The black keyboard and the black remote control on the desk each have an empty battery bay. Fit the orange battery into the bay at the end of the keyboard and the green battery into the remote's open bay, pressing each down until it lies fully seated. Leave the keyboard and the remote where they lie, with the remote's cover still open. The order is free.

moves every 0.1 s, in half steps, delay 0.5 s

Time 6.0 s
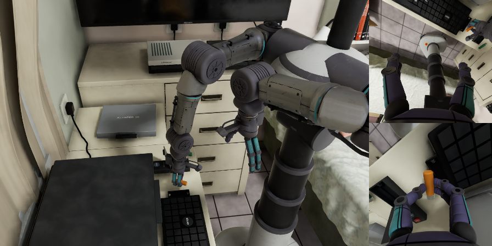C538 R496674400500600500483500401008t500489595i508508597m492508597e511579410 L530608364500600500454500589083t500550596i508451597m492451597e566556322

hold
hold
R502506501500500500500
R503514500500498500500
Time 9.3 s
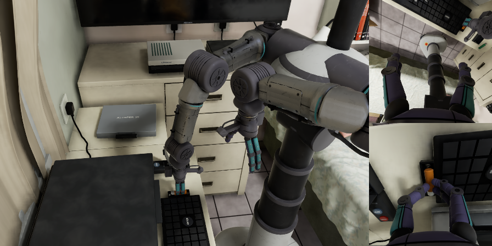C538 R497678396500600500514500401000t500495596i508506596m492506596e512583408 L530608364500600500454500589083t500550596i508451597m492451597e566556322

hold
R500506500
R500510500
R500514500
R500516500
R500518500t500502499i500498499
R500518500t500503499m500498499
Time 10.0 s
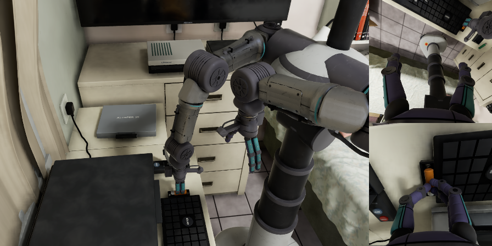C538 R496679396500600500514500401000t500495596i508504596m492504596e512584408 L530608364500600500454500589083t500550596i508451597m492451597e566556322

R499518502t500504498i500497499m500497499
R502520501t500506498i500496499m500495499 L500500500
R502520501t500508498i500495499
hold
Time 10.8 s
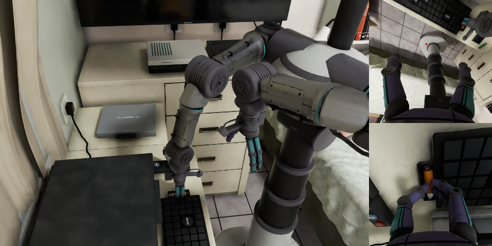C538 R496681395500600500514500401001t500493596i508505596m492505596e513587409 L530608364500600500454500589083t500550596i508451597m492451597e566556322

R506462549500510500500t500494501i500504500m500504500
R510468581500518500500t500492501i500508501m500508501
R511476604500524500500t500490500i500511501m500511501
R512484615500528500500t500488500i500513501m500513501
R514490617500528500500t500489500i500512500m500512500
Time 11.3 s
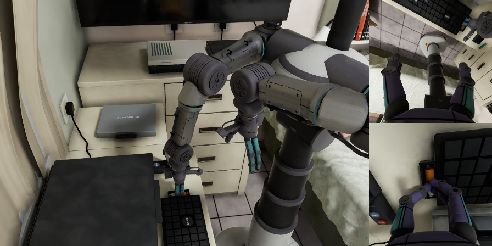C538 R496678398500600500513500401000t500494595i508504595m492504596e512583409 L530608364500600500454500589083t500550596i508451597m492451597e566556322

R514494609500524500500t500493500i500508500m500508500
R512500598500520500500
R508506578500514500500
R506510556500508500500
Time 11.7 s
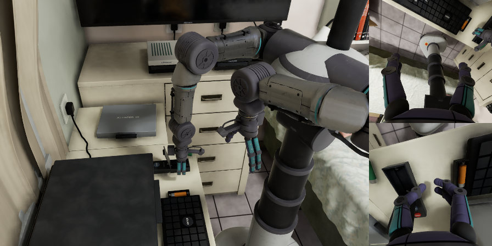C538 R499673418500600500496500400019t500484596i508514597m492514597e504575421 L530608364500600500454500589083t500550596i508451597m492451597e566556322

R503506530
R503502510
hold
R500500500
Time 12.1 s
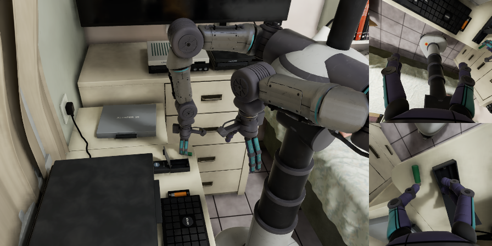C538 R501673439500600499481499402033t500477596i508522597m492522597e499574439 L530608364500600500454500589083t500550596i508451597m492451597e566556322

R498502499t500502500i500499500m500498500
R500518500t500505500i500495500m500495500
R503534500
R501538498t500505500i500495500m500495500
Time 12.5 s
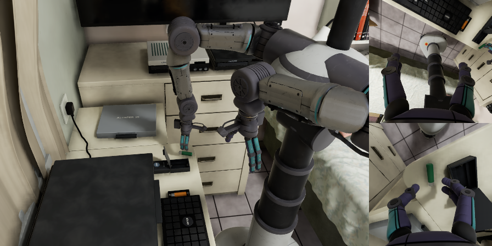C538 R502674443500600500480500402033t500477596i508522597m492522597e498575442 L530608364500600500454500589083t500550596i508451597m492451597e566556322

R500536500i500498500m500498500
R500528500t500510497i500493498m500493498
R500518500t500501500i500499500m500499500
R500508500
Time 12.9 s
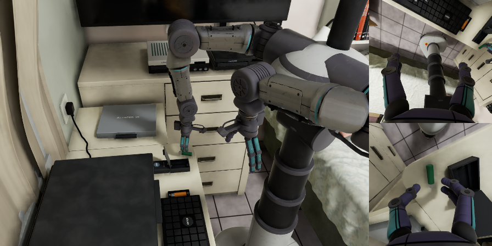C538 R502677443500600500480500402027t500481596i508519597m492519597e498579442 L530608364500600500454500589083t500550596i508451597m492451597e566556322

hold
hold
hold
hold
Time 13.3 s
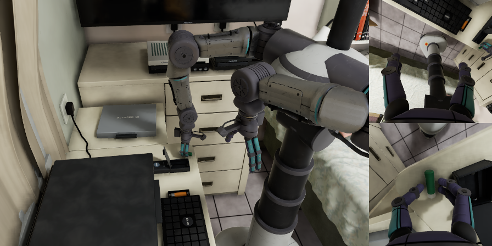C538 R502684443500600500480500402015t500488595i508514596m492514596e498585442 L530608364500600500454500589083t500550596i508451597m492451597e566556322

R500500497t500502500i500499500m500498500
R498500493500498500500t500505500i500496500m500495500
hold
Rt500505500i500496500m500495500
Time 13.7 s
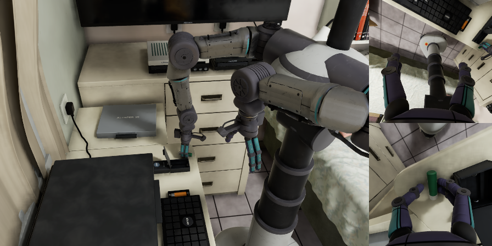C538 R502684443500600500480500402020t500484596i508516596m492515597e498585442 L530608364500600500454500589083t500550596i508451597m492451597e566556322

Rt500505500i500496500m500495500
Rt500501500i500496500m500499500
Rt500502499i500499500m500498499
R500498500t500510495i500494497m500492496
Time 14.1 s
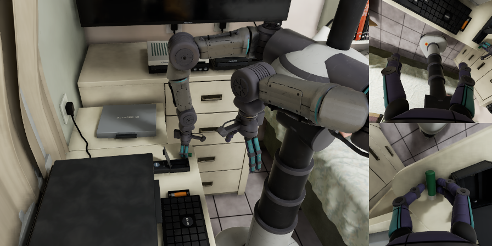C538 R501684442500600500481500402014t500488596i508513597m492512597e498586441 L530608364500600500454500589083t500550596i508451597m492451597e566556322

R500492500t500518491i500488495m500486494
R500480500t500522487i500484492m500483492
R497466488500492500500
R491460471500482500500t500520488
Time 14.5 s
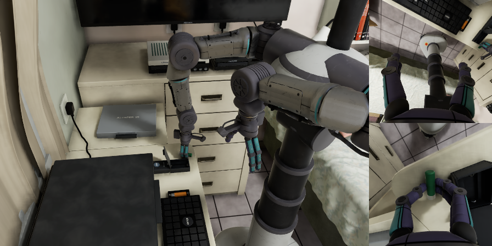C538 R501684442500600500481500402012t500488597i508511597m492511597e498585441 L530608364500600500454500589083t500550596i508451597m492451597e566556322

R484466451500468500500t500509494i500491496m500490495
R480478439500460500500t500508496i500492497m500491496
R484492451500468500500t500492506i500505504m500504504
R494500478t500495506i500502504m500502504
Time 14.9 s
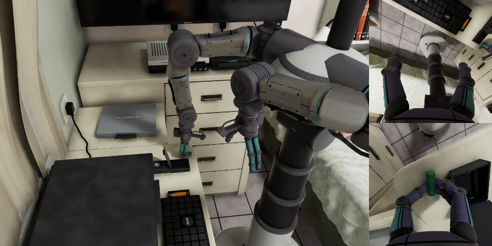C538 R501680441500600500483500401000t500501591i508504593m492503594e498581440 L530608364500600500454500589083t500550596i508451597m492451597e566556322

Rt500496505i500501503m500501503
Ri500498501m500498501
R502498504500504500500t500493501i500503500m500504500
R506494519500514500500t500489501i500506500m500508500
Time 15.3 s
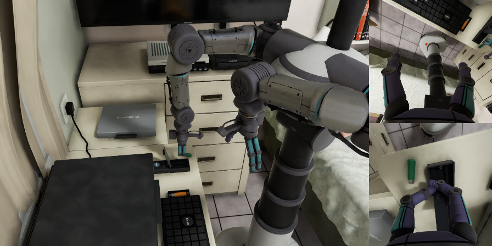C538 R497675430500600500507500400000t500502591i508502594m492501594e500576431 L530608364500600500454500589083t500550596i508451597m492451597e566556322

R511492535500526500500t500486501i500510500m500511500
R513492549500536500500t500487500i500512500m500513500
R514494555500538500500t500488500i500513500m500513500
R515500548500530500500t500488500i500512500m500513500
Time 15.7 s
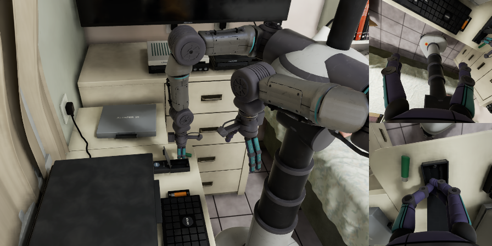C538 R497675430500600500507500400000t500499595i508504597m492503597e500577431 L530608364500600500454500589083t500550596i508451597m492451597e566556322

R511506533500518500500i500509500m500509500
R504504518502508501500
R501502506
R500500500500500500500
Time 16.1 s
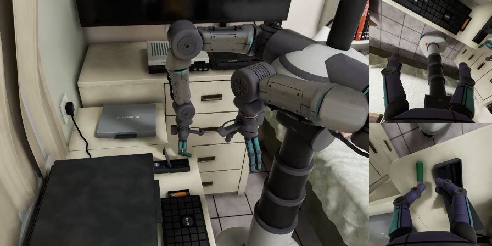C538 R500674440500600500483500401021t500483596i508515597m492515597e499575439 L530608364500600500454500589083t500550596i508451597m492451597e566556322

hold
hold
R500508500
R500518500
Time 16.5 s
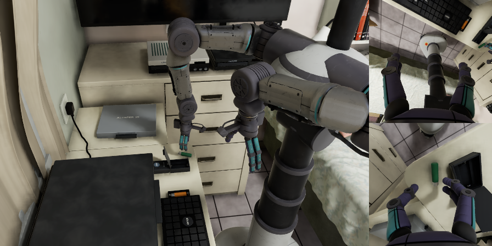C538 R501674444499600500475500403037t500475596i508524597m492524597e498576443 L530608364500600500454500589083t500550596i508451597m492451597e566556322

R502526501
R500528500
R500528500
R502524501
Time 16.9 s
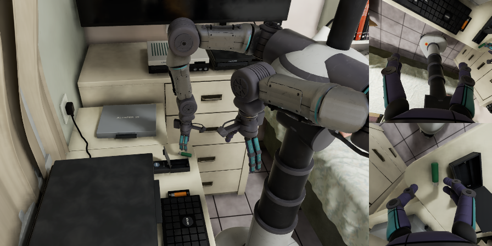C538 R501675444500600500475500403038t500475596i508524597m492524597e498577443 L530608364500600500454500589083t500550596i508451597m492451597e566556322

R502518501
R500514500
hold
hold
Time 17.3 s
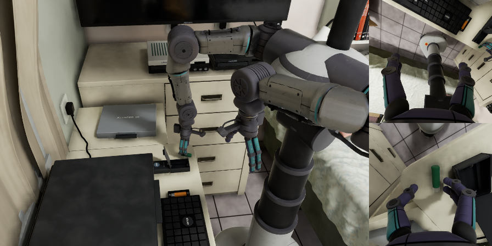C538 R501681444500600500475500403038t500475596i508524597m492524597e498583443 L530608364500600500454500589083t500550596i508451597m492451597e566556322

hold
Rt500504500i500496500m500496500
Rt500505500i500495500m500495500
R500500500t500505500i500495500m500495500
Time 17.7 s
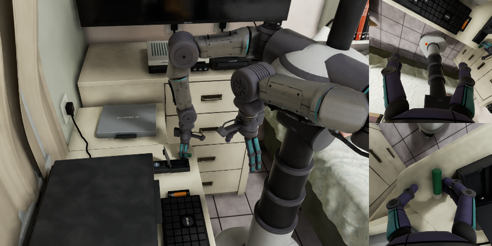C538 R501684444500600500475500403038t500475596i508524597m492524597e498586443 L530608364500600500454500589083t500550596i508451597m492451597e566556322

Rt500505500i500495500m500495500
Rt500505500i500495500m500495500
Rt500506500i500495500m500495500
Rt500505500i500495500m500495500
Rt500506500i500495500m500495500
Rt500506500i500495500m500494500
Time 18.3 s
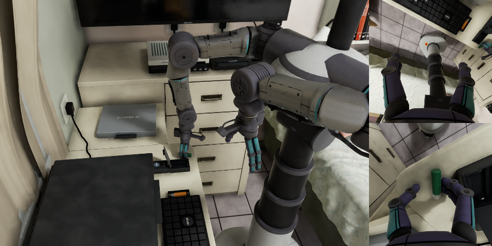C538 R501684444500600500475500403030t500479596i508520597m492520597e498586443 L530608364500600500454500589083t500550596i508451597m492451597e566556322

Rt500506500i500495500m500494500
Rt500506500i500495500m500494500
Rt500502499i500498499m500498499
Rt500510495i500492497m500492496
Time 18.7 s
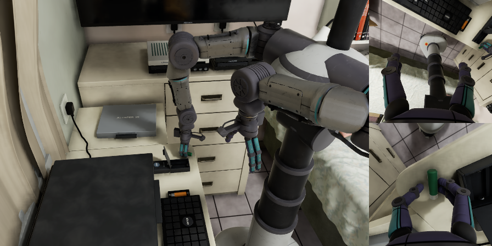C538 R501684444500600500475500403018t500485596i508515597m492515597e498586443 L530608364500600500454500589083t500550596i508451597m492451597e566556322

Rt500518490i500486494m500486493
Rt500522486i500483491m500483491
Rt500521487i500483492m500483492
hold
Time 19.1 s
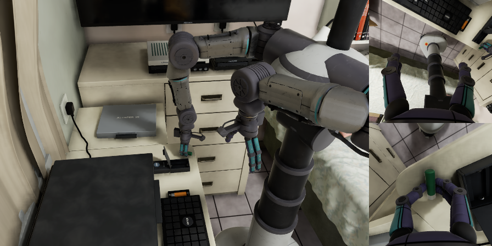C538 R501684444500600500475500403011t500489597i508512598m492511598e498586443 L530608364500600500454500589083t500550596i508451597m492451597e566556322

Rt500520488
hold
hold
R500490500
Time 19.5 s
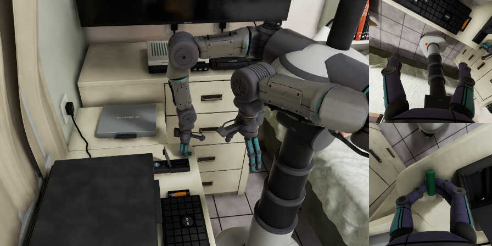C538 R501684444500600500475500403008t500491596i508510597m492510597e498586443 L530608364500600500454500589083t500550596i508451597m492451597e566556322

R500480497
R496466485500490500500
R490458466500478500500
R486464445500462500500
R482478433500454500500
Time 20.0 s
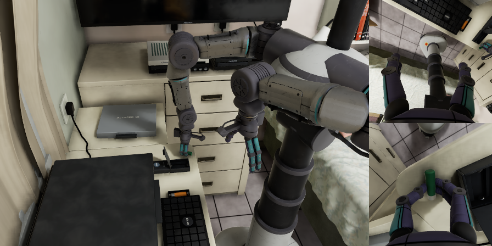C538 R501683444500600500475500403008t500491596i508510597m492510597e498585443 L530608364500600500454500589083t500550596i508451597m492451597e566556322

R483494438500460500500
R488506452500472500500
R494508474500486500500
hold
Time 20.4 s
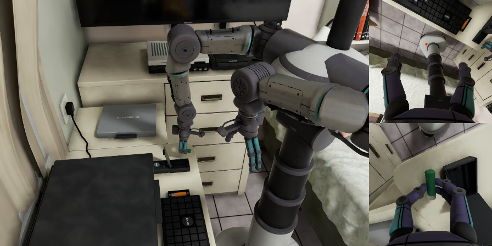C538 R499676437500600500491500400008t500491596i508510597m492510597e499578436 L530608364500600500454500589083t500550596i508451597m492451597e566556322

R500500500
hold
R500502500
R499510502500498500500
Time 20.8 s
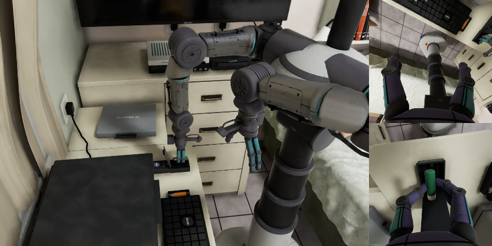C538 R496676427500600500513500401008t500491596i508510597m492510597e501578428 L530608364500600500454500589083t500550596i508451597m492451597e566556322

R498520503
R496520502
R500516500
R500514500
R500512500
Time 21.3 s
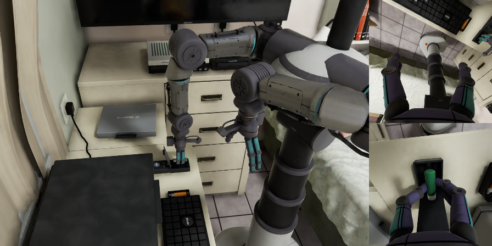C538 R496677427500600500514500401008t500491596i508510597m492510597e501579428 L530608364500600500454500589083t500550596i508451597m492451597e566556322

hold
hold
R500504500
hold
